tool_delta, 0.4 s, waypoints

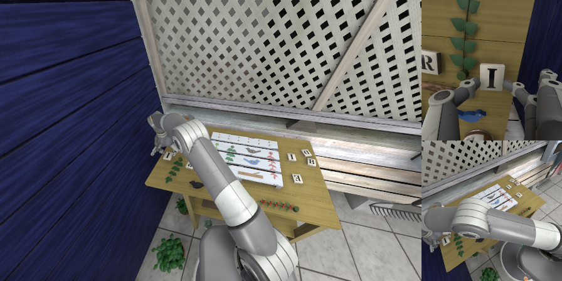R -290 749 615, 0 100 0, -98 0 20, 45, tips 0 -36 176, 30 107 171, 0 32 178, -30 107 171. Base. Camera 810, 0 71 70, 100 0 0

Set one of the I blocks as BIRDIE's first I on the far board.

R454433470500500500485t500509498i500502499m500485496r500502499
